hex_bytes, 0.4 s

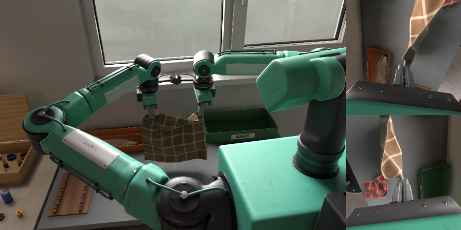R 81 566 935, -3 99 16, -9 -17 98, 2. L -106 561 921, -3 98 17, 9 18 -98, 3. Base. Camera 829, -2 52 85, 100 4 0

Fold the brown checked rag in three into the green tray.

7F27E85887FC7E97E1FFF7F280F5778067FE7E3F3B800800800
